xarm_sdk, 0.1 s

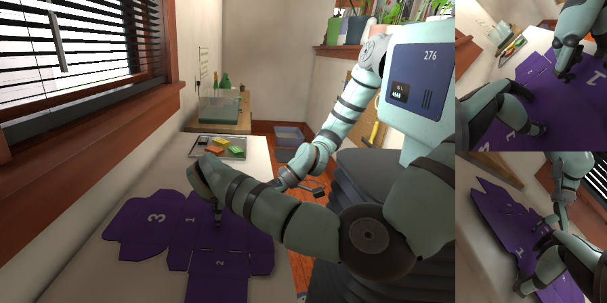R 379 6 10, 19 6 -98, 94 26 20, 29, tips 16 9 92, 13 65 91, 5 36 63. L 487 18 15, -7 -1 -100, -17 99 0, 49, tips 9 -9 104, 18 -71 105, 3 -71 104. Base. Camera 433 537 424, 6 -92 -40, -100 -8 2
right.set_servo_cartesian([379.4, 6.1, 10.4, 168.4, -0.4, 105.8])
right.set_gripper_position(308)
right.move_thumb(15.6, 9.1, 91.9)
right.move_index(13.3, 65.3, 91.5)
right.move_middle(5.1, 36.5, 62.5)
left.set_servo_cartesian([486.8, 17.8, 14.5, 179.9, -4.1, -170.3])
left.set_gripper_position(520)
left.move_thumb(9.2, -9.2, 104.2)
left.move_index(17.6, -71.0, 105.5)
left.move_middle(3.2, -71.1, 103.9)
base.move(0.0, 0.0, 0.0)

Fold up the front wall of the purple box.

right.set_servo_cartesian([392.6, 6.2, 27.3, 166.4, -0.2, 105.5])
right.set_gripper_position(172)
right.move_thumb(12.6, 11.4, 91.0)
right.move_index(13.8, 61.8, 91.0)
right.move_middle(4.8, 36.5, 62.3)
left.set_servo_cartesian([484.6, 20.1, 1.7, 179.8, -4.9, -170.3])
left.set_gripper_position(530)
left.move_thumb(12.8, -8.6, 104.8)
left.move_index(17.7, -70.9, 105.5)
left.move_middle(3.8, -71.0, 104.7)
base.move(0.1, 0.0, 0.0)
